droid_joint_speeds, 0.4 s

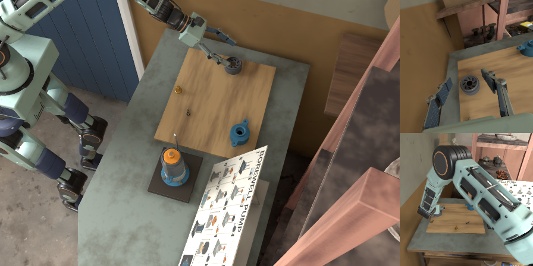R joints -41 60 3 91 -116 42 -32, 649 359 898, 84 -2 -54, -2 -100 -1, 85. Torso joints 416. Base. Camera 799 -537 2054, -13 43 -89, 97 25 -2

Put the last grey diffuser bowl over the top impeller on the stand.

[0.02, 0.24, -0.03, -0.21, -0.09, -0.02, 0.07, 0.38, 0.000, 0.000, 0.000, 0.000]
